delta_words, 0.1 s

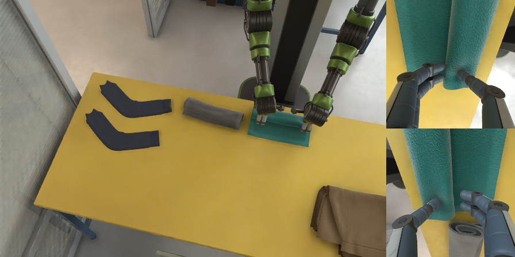R 267 1487 858, 0 100 4, -23 4 -97, 34, tips 0 -26 145, 12 25 146, -12 25 147. L 459 1486 812, 1 100 5, 23 -5 97, 22, tips 0 21 145, 12 -19 146, -12 -19 147. Base. Camera 2328, -3 88 47, 100 3 0

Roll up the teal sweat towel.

R up 3 away 1 tipaway 0 open 1t500500500i500500500m500500500 L up 3 away 1 tipaway 0 close 1t500500500i500501499m500499500 B500500500
